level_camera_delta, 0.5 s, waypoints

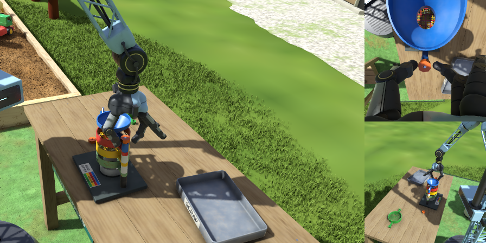R -101 674 963, 0 100 0, 87 0 49, 37, tips 0 -31 176, 30 121 161, 0 30 178, -30 116 164. Base. Camera 1652, 6 52 85, 99 -12 0

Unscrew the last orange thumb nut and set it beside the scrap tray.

R500500500500616500490t500505500i500504496m500495500r500509492 B500500500
